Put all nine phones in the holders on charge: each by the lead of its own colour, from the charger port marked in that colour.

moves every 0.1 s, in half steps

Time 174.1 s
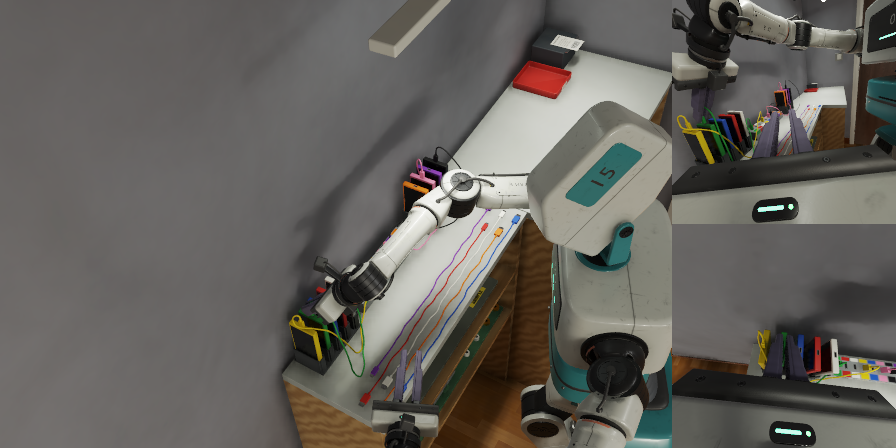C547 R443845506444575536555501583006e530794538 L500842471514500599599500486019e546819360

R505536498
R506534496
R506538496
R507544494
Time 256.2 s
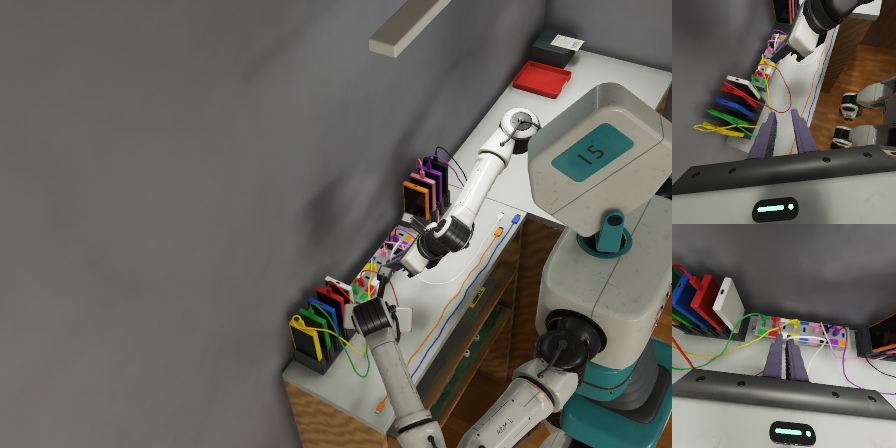C547 R489857543446577535555500584007e568788579 L486834487504582557599503489028e511805384

L496500494493496501500
hold
hold
hold
R476506513
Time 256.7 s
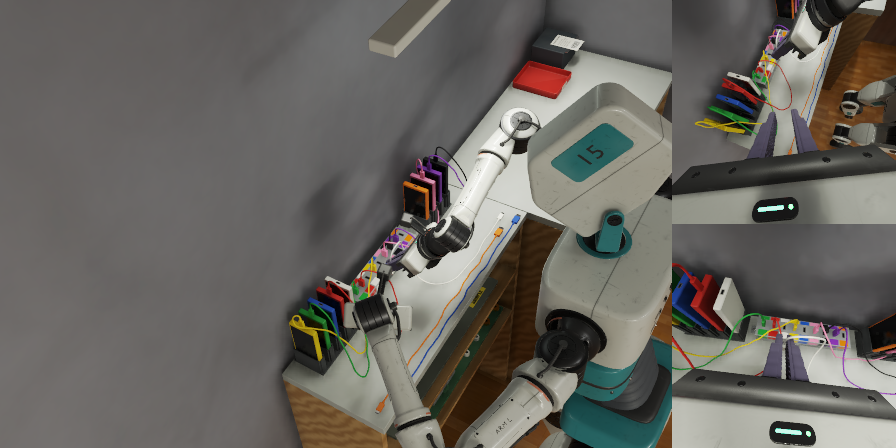C547 R489857543446577535555500584007e568788579 L486834487503583555599503490028e510804384

R457514526
R453530529
R462542524e495520497
R473546520e495522497
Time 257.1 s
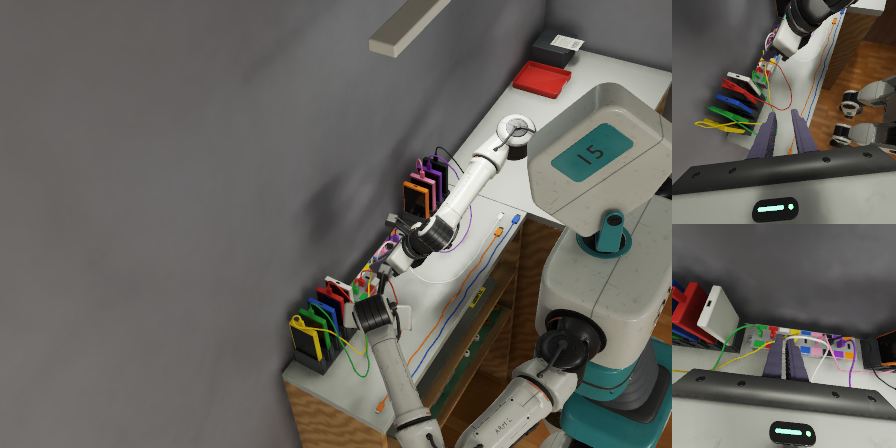C547 R480863549447577535555500583007e566793578 L486834487503583555599503490028e510804384

R479544517
R482536514
R483528512
R481516513
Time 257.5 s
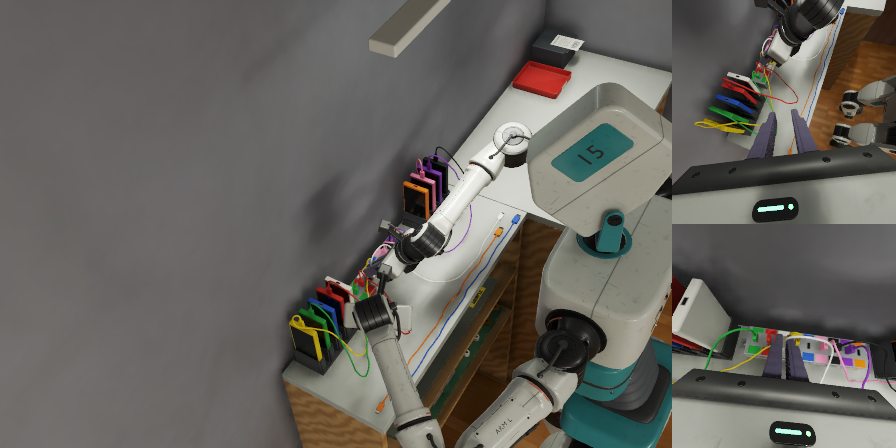C547 R476871552446577535555500583007e565798578 L486834487503583556599503490028e510804384

R479506512
R488500508
R497498501
hold
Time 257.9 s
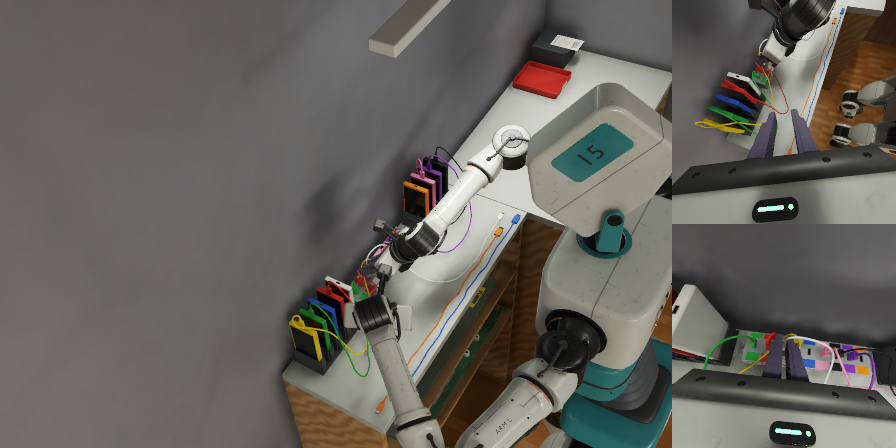C547 R474871554446577535555500584007e565799577 L486834487503583556599503490028e510804384

hold
hold
hold
hold
